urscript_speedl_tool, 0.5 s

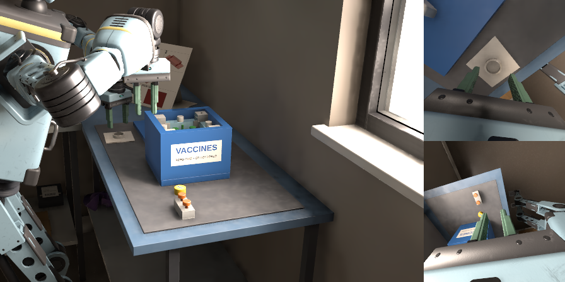R -150 396 1235, 0 100 0, -95 0 -32, 28. L -329 646 1840, 0 100 0, -62 0 -78, 64. Base. Camera 715, 1 36 93, 100 -3 0

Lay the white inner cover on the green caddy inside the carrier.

speedl(in_tool([0.000, 0.000, 0.000, 0.00, 0.00, 0.00]), a=5) # right
rq_move(190) # right
speedl(in_tool([-0.001, -0.002, 0.020, 0.00, 0.00, 0.00]), a=5) # left
rq_move(106) # left
set_base([-0.001, 0.000, 0.000])
